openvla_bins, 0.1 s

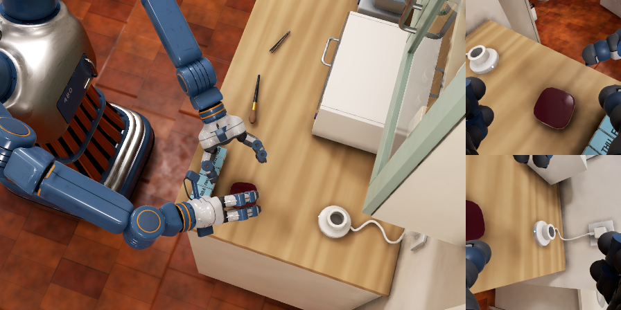R 6 104 1141, 82 -17 54, 54 -4 -84, 91, tips 0 -57 116, 15 56 118, -15 56 118. L 7 21 1205, 40 89 22, -91 41 -1, 96, tips 0 60 116, 15 -59 117, -15 -59 117. Camera 2059, 1 -38 -93

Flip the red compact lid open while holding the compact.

128 131 136 128 128 128 200 128 128 128 128 128 128 128 128 128 128 131 135 128 128 128 214 128 128 128 128 128 128 128 128 128
